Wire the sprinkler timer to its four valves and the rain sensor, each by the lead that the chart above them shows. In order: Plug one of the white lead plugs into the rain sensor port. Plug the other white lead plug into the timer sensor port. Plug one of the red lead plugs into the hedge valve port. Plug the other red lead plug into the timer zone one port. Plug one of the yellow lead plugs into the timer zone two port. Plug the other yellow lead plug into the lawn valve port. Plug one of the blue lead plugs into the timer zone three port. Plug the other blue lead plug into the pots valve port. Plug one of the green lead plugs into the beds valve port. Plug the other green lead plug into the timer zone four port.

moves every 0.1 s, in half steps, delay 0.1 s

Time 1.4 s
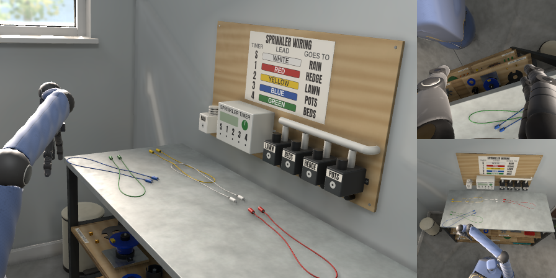C516 R366651663499600500487500599152t500408677i515590678m485590678e374615543

R497498499
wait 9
R499496498
R499492498e500494500
R497486499e500486500
R497478499e500478500
R498472501e500472500
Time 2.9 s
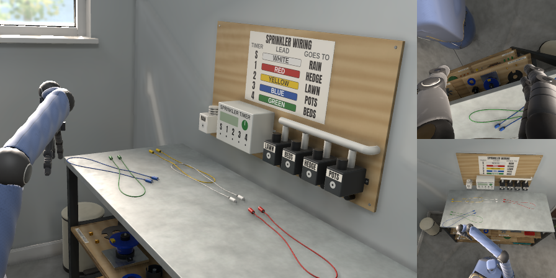C516 R366649663499600500487500599152t500408677i515590678m485590678e374613543

R500466500e500466500
R497460499e500460500
R497454499e500458500
R497450499e504460503
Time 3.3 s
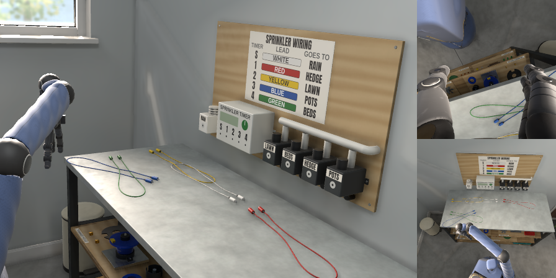C516 R366641663499600500487500599152t500408677i515590678m485590678e374605543

R499448498e506462503
R499454498e503460501
R497456499e501460502
R497456499e501460502
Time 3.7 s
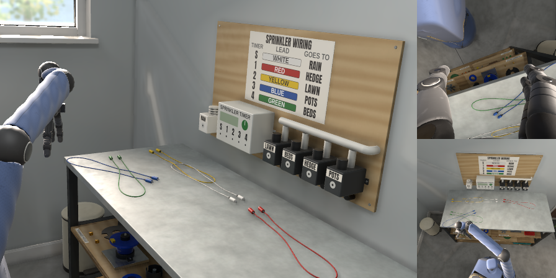C516 R366631663499600500487500599152t500408677i515590678m485590678e375596543

R497456499e501460502
R497462499e500458500
R497460499e500458500
R497456499e500458500
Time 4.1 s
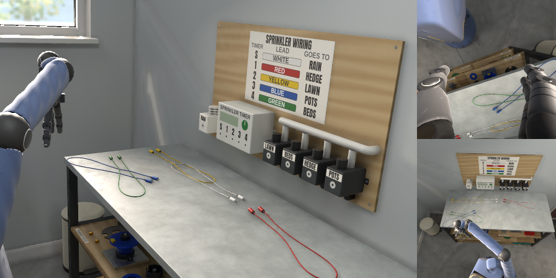C516 R366622663499600500487500599152t500408677i515590678m485590678e375587543

R497456499e500458500
R497456499e500458500
R499458498e500458500
R499458498e500458500
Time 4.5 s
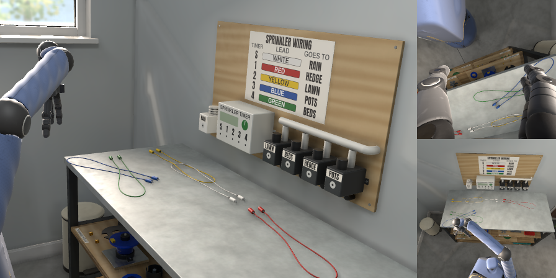C516 R366613663499600500487500599152t500408677i515590678m485590678e375578543

R497456499e501458502
R497456499e501458502
R497458499e500458500
R497456499e500460500
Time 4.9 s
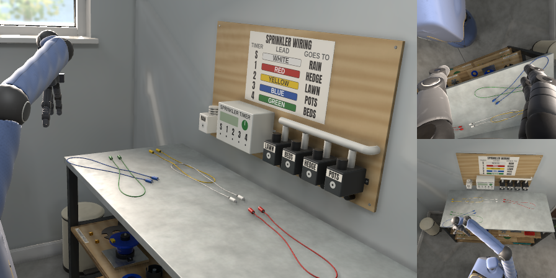C516 R366604663499600500487500599152t500408677i515590678m485590678e375569543

R497458499e500460500
R499460498e500460500
R499456498e503460501
R497456499e503460501
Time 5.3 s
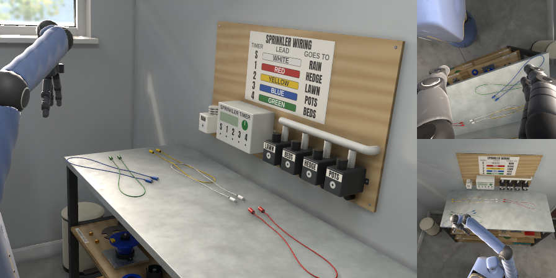C516 R366595663499600500487500599152t500408677i515590678m485590678e375560543

R497458499e500458500
R497460499e498458501
R497456499e500458500
R497458499e500458500
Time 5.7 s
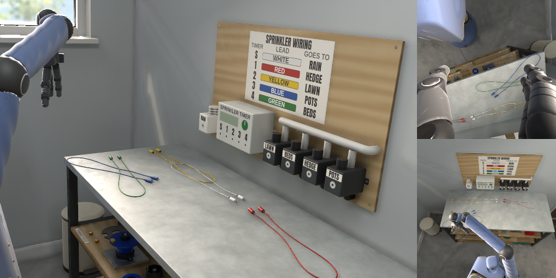C516 R366586663500600500487500599152t500408677i515590678m485590678e375551543

R497458499e500458500
R497456499e501458502
R497454499e501458502
R497454499e503458501
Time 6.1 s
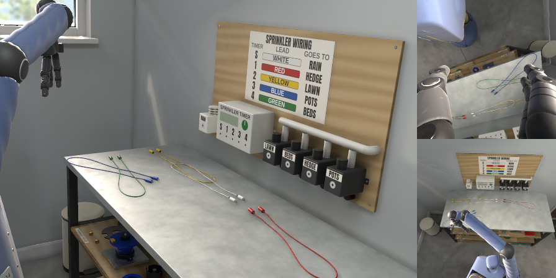C516 R366577663499600500487500599152t500408677i515590678m485590678e375542543

R497456499e500458500
R499458498e500458500
R499458498e500458500
R497454499e500458500
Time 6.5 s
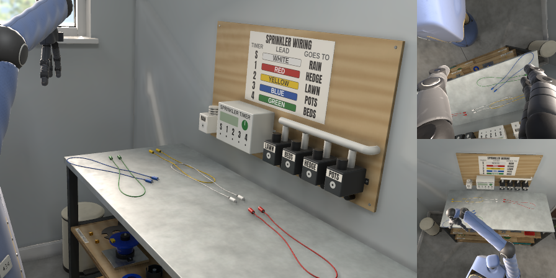C516 R366568663499600500487500599152t500408677i515590678m485590678e375533543

R497456499e501460502
R497458499e500460500
R497460499e500460500
R497460499e500460500
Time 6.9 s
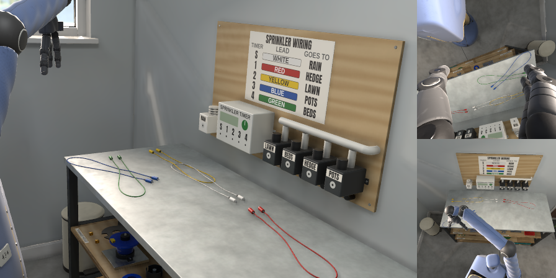C516 R366558664499600500487500599152t500408677i515590678m485590678e375524543

R497464499e499458498
R497470499e496458497
R496478497e496470497
R497484499e500484500
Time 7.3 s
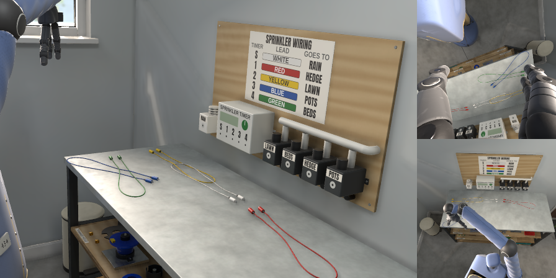C516 R366552663499600500487500599152t500408677i515590678m485590678e374516543

hold
R499496498
hold
hold
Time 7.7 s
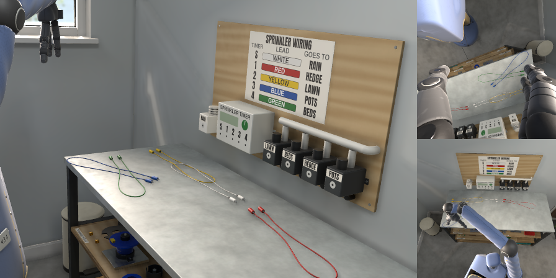C516 R366551663499600500487500599152t500408677i515590678m485590678e374515543

hold
hold
R497498499e498492501
Re498484501
Re498478501
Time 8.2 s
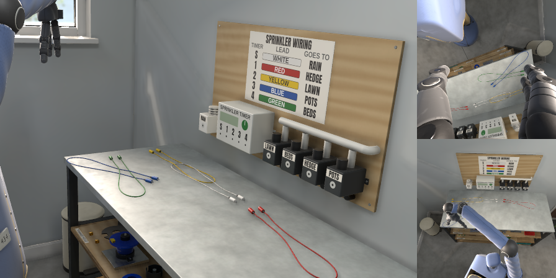C516 R366551663499600500487500599152t500408677i515590678m485590678e374514543

R497498499
hold
hold
hold
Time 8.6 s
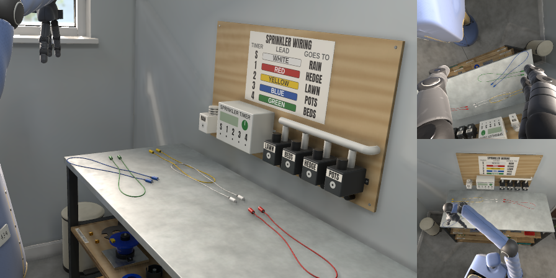C516 R366551664499600500487500599152t500408677i515590678m485590678e373512543

hold
R502496499t500504500i500496500m500496500
R507496501t500512500i500488500m500488500
R507498501e500494500
R502498499t500510499i500490499m500490499e497494499
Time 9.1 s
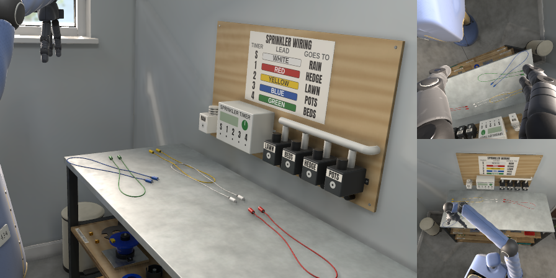C516 R368551664499600500487500599138t500419677i515579679m485579679e374512543

Rt500507499i500490499m500490499
Rt500506500i500489500m500489500
Rt500506500i500488500m500488500
Rt500507500i500487500m500487500
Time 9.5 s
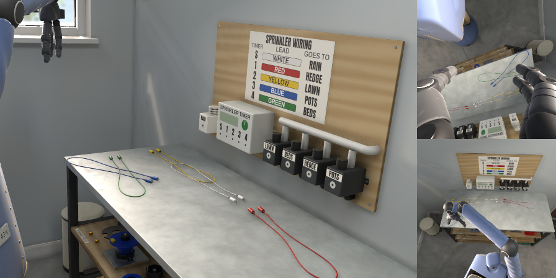C516 R368551664499600500487500599120t500426677i515568678m485568678e374512543

R496498497t500508500i500488500m500488500
R495496498t500508500i500488500m500488500
Rt500508500i500488500m500488500
Rt500509500i500488495m500488495
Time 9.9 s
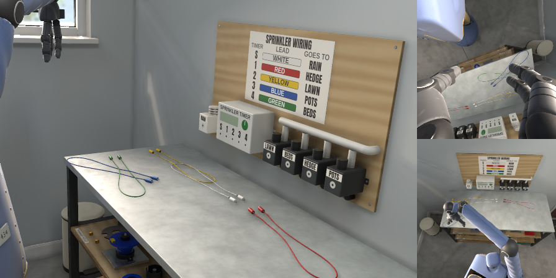C516 R367551664499600500487500599095t500436677i515553678m485553678e374512543

Rt500510500i500488489m500488489
Rt500510500i500487483m500487483
Rt500510499i500489487m500489487
Rt500512492i500490493m500490493
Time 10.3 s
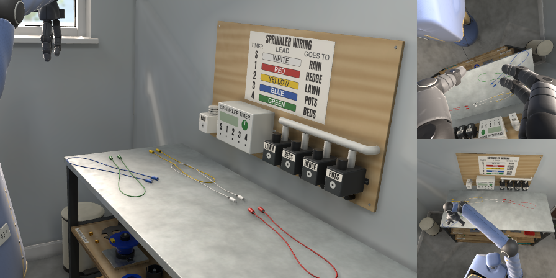C516 R367551664499600500487500599065t500448677i515535664m485535664e374512543

R499498498t500512486i500490498m500490498
R501498497500504500500t500512484i500495500m500495500
R503496496500508500500t500511489i500495500m500495500
R504494495501510502500t500508495i500496500m500496500
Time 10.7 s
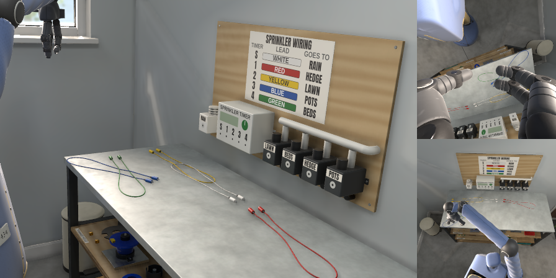C516 R368551663499600500489500599039t500464661i515526660m485526660e374511542

R509494495501512502500t500506499i500497500m500497500
R512494494501516502500t500505500
R515494494501520502500t500506500
R519494493502524504500t500504500i500499500m500499500
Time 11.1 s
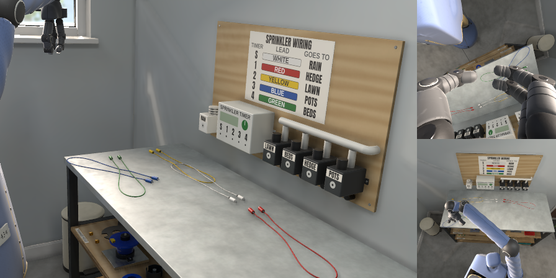C516 R370550662498600501500499600028t500472658i515523660m485523660e375511540

R520494492502528504500t500500501e516498487
R524492490502530504500t500501500i500498500m500498500
R526490489500532504500i500501500m500501500
R529490487501536506500i500501500m500501500
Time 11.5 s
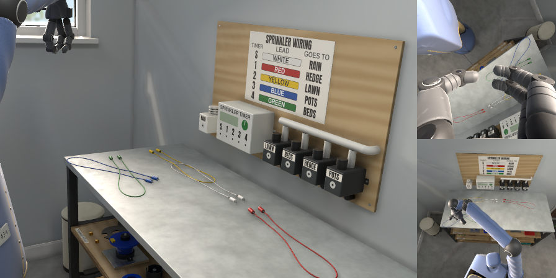C516 R376549661495600502521499598024t500475659i515522660m485522660e378510537

R532490488501540506500t500501500i500501500m500501500
R536490486501542506500
R539490484501544506500e521498476
R544492484499548507500
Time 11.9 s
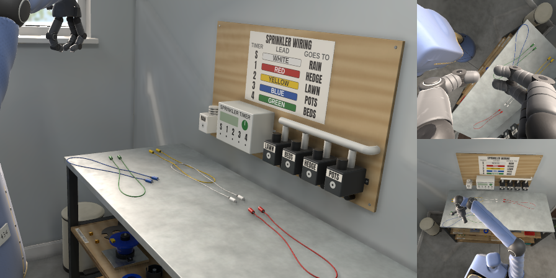C516 R385547658490599505553501585024t500476659i515523660m485523660e382509532

R548492484500550509500
R549490482500552509500
R550492479498556510500
R554494479497558511500
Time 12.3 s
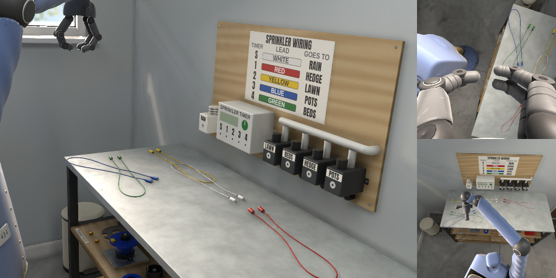C516 R394545655486599508578506562024t500476659i515523660m485523660e387509525

R559496479497560511500e529500469
R562496477497562511500e528500467
R565496473497564513500e525500462
R568500470496566513500
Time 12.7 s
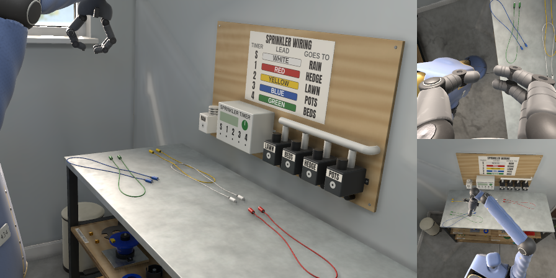C516 R410545649481597514598517514024t500476659i515523660m485523660e393509518

R571502468494568514500
R574504469493570517500
R576506465491572518500
R579510461491574518500
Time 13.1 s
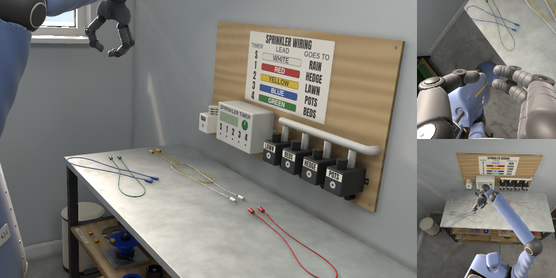C516 R424546642477595519591528468024t500476659i515523660m485523660e400510509

R580512459491574518500
R581516456490574521500
R583518455489576522500
R585522452487576523500
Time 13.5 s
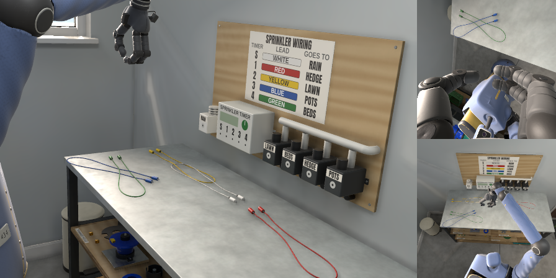C516 R442549633474593526554537424024t500476659i515523660m485523660e407512498

R585528447485578523500
R583530444485578523500
R584534441484578526500e525510453
R583538439484578526500e523512452
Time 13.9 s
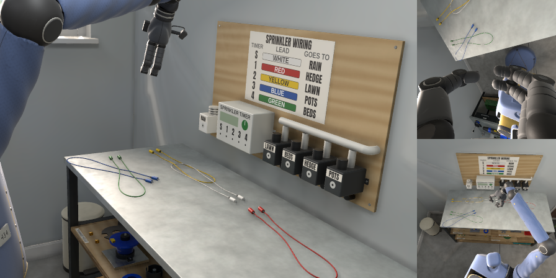C516 R461556621473591532496532405024t500476659i515523660m485523660e414514489

R589544432482586530500e526516450
R581544431483584529500e528518454
R575544436482580527500e524516459
R569546437482578527500e519514463
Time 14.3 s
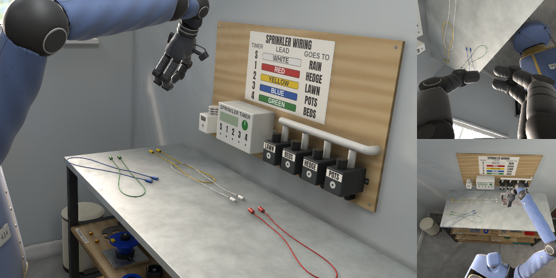C516 R480566607474589538436514424024t500476659i515523660m485523660e420518478

R565546439482578527500e515514468
R563546438482578525500e513512469
R561544439483578524500e512512471
R557544441482578523500
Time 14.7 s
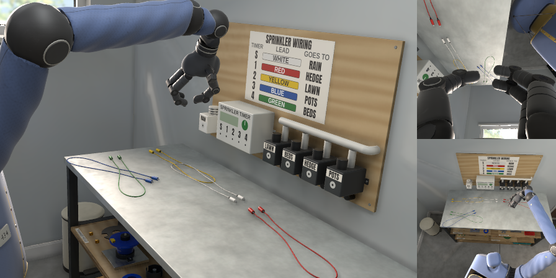C516 R495576593478589541405489472024t500476659i515523660m485523660e423521469

R552544439482576523500
R548540441483576520500e505508479
R546538440482576518500e501504484
R542538438482574518500e502504486
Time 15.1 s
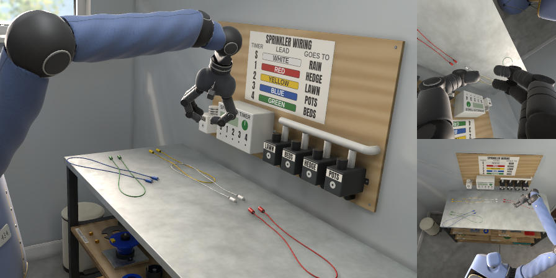C516 R508587577487591540412471537024t500476659i515523660m485523660e424523464

R539538435484572517500e505506484
R538538433486570516500e503506485
R535538432485572514500
R529536433485570514500
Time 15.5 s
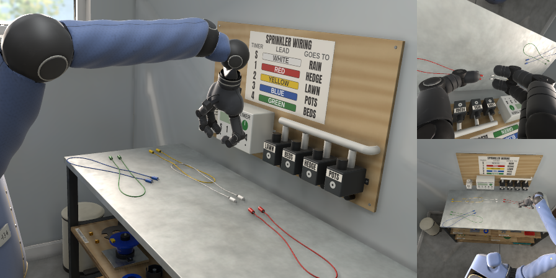C516 R516595564494593536443467575024t500476659i515523660m485523660e425525459

R525536431485568514500e505506488
R522534430486564512500e502504490
R519532432486562512500e503506489
R514532432488562511500e505506488
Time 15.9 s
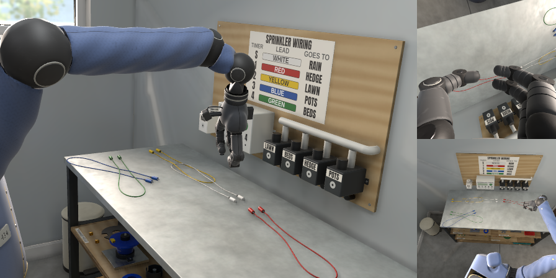C516 R522604548500596528491472596024t500476659i515523660m485523660e426527455

R514532432487560509500
R510528432486556507500
R505526436488554506500
R504524437488552506500
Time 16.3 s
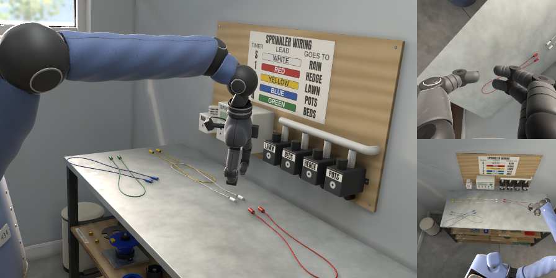C516 R526611533503598519535481592024t500476659i515523660m485523660e426529450

R502524438488550506500
R500522444488548506500e504504498
R498520445488544504500
R496516448488540504500
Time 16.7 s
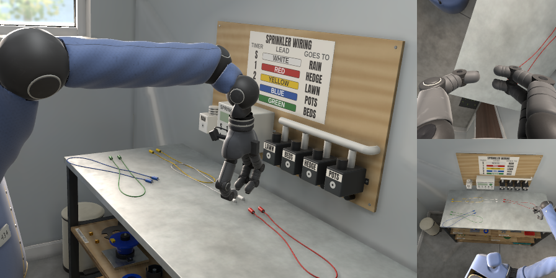C516 R527617519504599510567490573024t500476659i515523660m485523660e426530448

R495514451490538503500
R495514455490536503500
R493512456489534501500
R493510461491530500500
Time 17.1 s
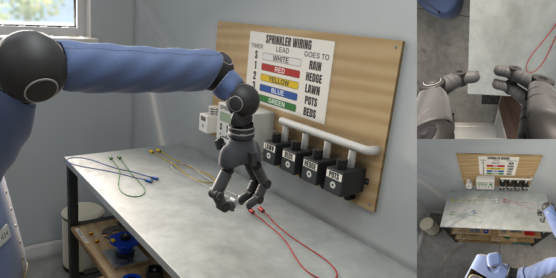C516 R526620508503600502585496552024t500476659i515523660m485523660e427531446

R492508466492528502500
R493508470492526502500
R493506474493522499500
R493504477493518499500
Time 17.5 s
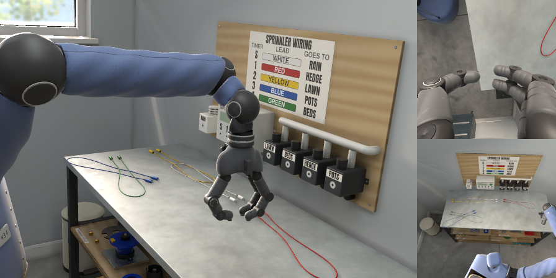C516 R525623500503600496594499533024t500476659i515523660m485523660e427532444

R492502480496514500500
R494502485496512500500
R496502488496510500500
R497500495498508501500
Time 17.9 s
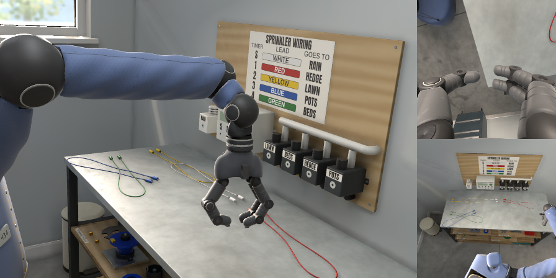C516 R524624495502600492597500523024t500476659i515523660m485523660e427532443

R496498497498504501500
hold
hold
hold
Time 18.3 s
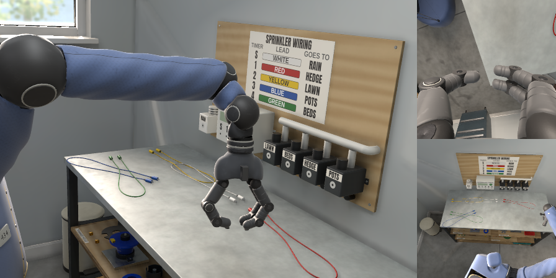C516 R524624494501600491598500521024t500476659i515523660m485523660e427532444

hold
hold
R497496504
R497496506
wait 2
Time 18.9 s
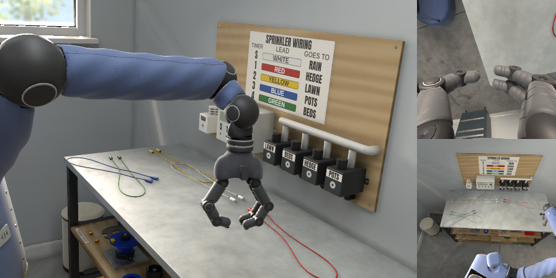C516 R524624495501600491598500521024t500476659i515523660m485523660e427532444

hold
R498498501
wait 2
Re506498495
hold
Re507494492
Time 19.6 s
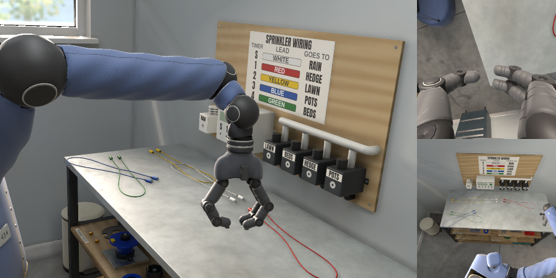C516 R524624495501600491598500521024t500476659i515523660m485523660e428531444

Re509494491
Re511492487
Re511494487
Re511492487
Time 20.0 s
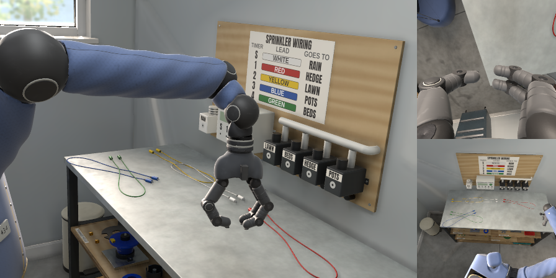C516 R524624495501600491598500521024t500476659i515523660m485523660e429529442

Re511490487
R498498501e511488487
Re513488486
Re513486486
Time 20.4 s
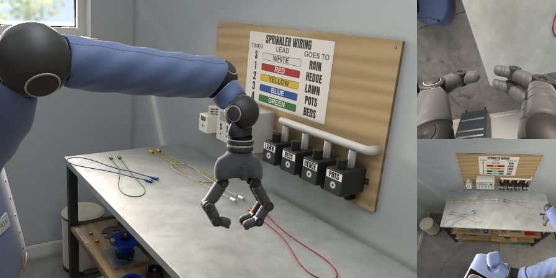C516 R524625495501600491598500521024t500476659i515523660m485523660e431525440

Re513484486
Re515484486
Re517484485
Re517484485
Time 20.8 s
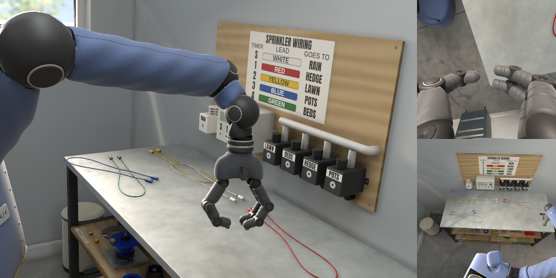C516 R524624495501600491598501521024t500476659i515523660m485523660e433521437

Re518482486
Re518480486
Re518480486
Re518482486
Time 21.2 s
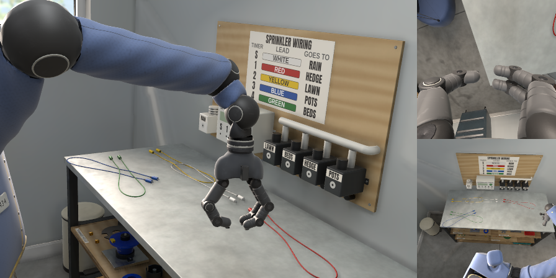C516 R524625495501600491598501521024t500476659i515523660m485523660e436516435

Re518482486
Re519482488
Re517482489
R499498503e517482489
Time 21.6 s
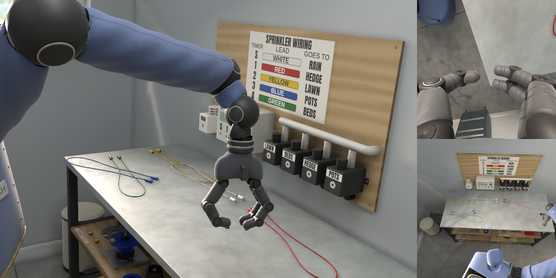C516 R524625495501600491598501521024t500476659i515523660m485523660e440511433

Re518482491
Re518482491
Re518482491
Re518482491
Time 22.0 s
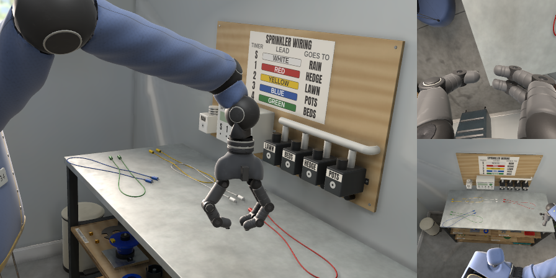C516 R524625495501600491598501521024t500476659i515523660m485523660e443506432

Re518482491
Re518482491
Re519482493
Re519482493
